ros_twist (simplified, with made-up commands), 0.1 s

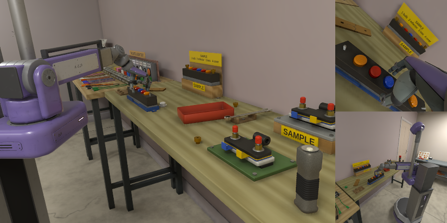R 244 622 75, -1 -2 -100, 84 55 -1, 61, tips 15 8 122, 24 84 123, 7 84 123, -8 29 69, -18 30 62. Base. Camera 631 -792 387, -17 94 -29, 98 15 -8

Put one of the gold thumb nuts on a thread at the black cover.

twist: {linear: {x: 0.127, y: -0.032, z: 0.129}, angular: {x: 0.00, y: 0.00, z: 0.00}}
gripper: {position: 0.059}
thumb: {thumb_x: 0.005, thumb_y: 0.011, thumb_z: -0.001}
index: {index_x: 0.000, index_y: 0.000, index_z: 0.000}
middle: {middle_x: 0.000, middle_y: 0.000, middle_z: 0.000}
ring: {ring_x: 0.000, ring_y: 0.000, ring_z: 0.000}
little: {little_x: -0.007, little_y: -0.001, little_z: -0.015}
cmd_vel: {linear: {x: 0.000, y: 0.000}, angular: {z: 0.00}}
